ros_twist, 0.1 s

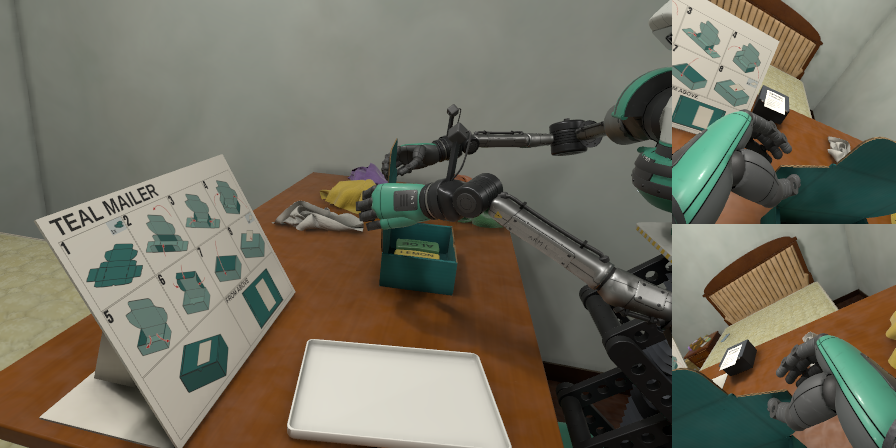R 624 -158 191, 31 85 -42, 94 -34 0, 27, tips 15 26 124, 21 68 125, 4 68 125, -13 68 122, -27 71 110. L 599 163 193, 30 -86 -42, -94 -33 1, 28, tips 15 -26 124, 21 -68 125, 4 -69 125, -13 -68 121, -27 -71 109. Base. Camera 478 1004 434, 23 -92 -32, -96 -26 5

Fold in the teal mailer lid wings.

right_twist: {linear: {x: -0.015, y: 0.045, z: -0.014}, angular: {x: 0.00, y: 0.00, z: 0.00}}
right_gripper: {position: 0.021}
right_thumb: {thumb_x: 0.000, thumb_y: 0.000, thumb_z: 0.000}
right_index: {index_x: 0.000, index_y: 0.000, index_z: 0.000}
right_middle: {middle_x: 0.000, middle_y: 0.000, middle_z: 0.000}
right_ring: {ring_x: 0.000, ring_y: 0.000, ring_z: 0.000}
right_little: {little_x: 0.000, little_y: 0.000, little_z: 0.000}
left_twist: {linear: {x: -0.016, y: -0.050, z: -0.008}, angular: {x: 0.00, y: 0.00, z: 0.00}}
left_gripper: {position: 0.021}
left_thumb: {thumb_x: 0.000, thumb_y: 0.000, thumb_z: 0.000}
left_index: {index_x: 0.000, index_y: 0.000, index_z: 0.000}
left_middle: {middle_x: 0.000, middle_y: 0.000, middle_z: 0.000}
left_ring: {ring_x: 0.000, ring_y: 0.000, ring_z: 0.000}
left_little: {little_x: 0.000, little_y: 0.000, little_z: 0.000}
cmd_vel: {linear: {x: 0.000, y: 0.000}, angular: {z: 0.00}}
